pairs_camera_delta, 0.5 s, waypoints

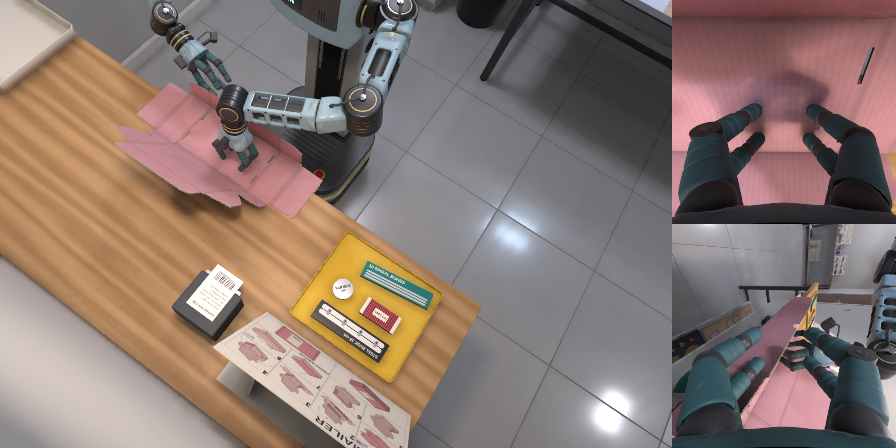R -319 -380 1351, 64 75 18, 38 -10 -92, 44, tips 19 -30 131, 19 30 131, -19 30 131, -19 -31 131. L -273 -183 1346, -15 45 88, 83 54 -14, 45, tips 19 31 131, 19 -30 131, -19 -30 131, -19 30 131. Base. Camera 1215, 10 -38 -92

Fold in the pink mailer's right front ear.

R: position x=-35 y=-43 z=+28 rotation rx=+2.8 ry=-5.5 rz=-7.2 grip=-1 thumb thumb_x=+0 thumb_y=-1 thumb_z=+1 index index_x=+0 index_y=+0 index_z=+0 middle middle_x=+0 middle_y=+0 middle_z=+0 | L: position x=-1 y=+5 z=+12 rotation rx=-0.6 ry=-0.3 rz=+0.3 grip=-1 thumb thumb_x=+0 thumb_y=-3 thumb_z=+0 index index_x=+0 index_y=-1 index_z=+1 middle middle_x=+0 middle_y=+0 middle_z=+0 ring ring_x=+0 ring_y=+0 ring_z=+0 | base forward=+0 left=+0 turn_left=+0.0
